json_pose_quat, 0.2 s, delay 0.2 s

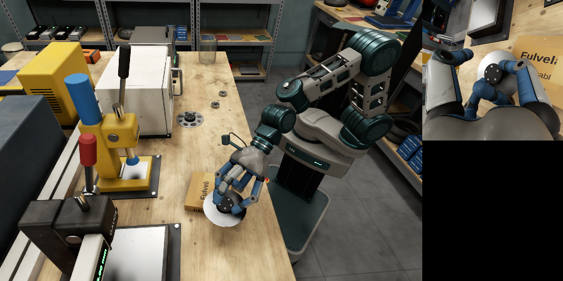R 610 -27 83, 78 -1 -63, -62 3 -78, 21, tips 0 -64 158, 30 0 161, 0 -24 99, -31 0 161. Camera 925 160 631, -57 -46 -68, -65 76 3
{"arm": {"position": [0.610, -0.027, 0.083], "rotation": [0.309, -0.626, 0.649, -0.304], "gripper": 0.021, "thumb": [0.000, -0.064, 0.158], "index": [0.030, 0.000, 0.161], "middle": [0.000, -0.024, 0.099], "ring": [-0.031, 0.000, 0.161]}}

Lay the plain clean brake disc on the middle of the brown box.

{"arm": {"position": [0.583, -0.097, 0.071], "rotation": [0.310, -0.566, 0.686, -0.335], "index": [0.017, 0.000, 0.157], "middle": [0.000, -0.024, 0.098], "ring": [-0.017, 0.000, 0.157]}}
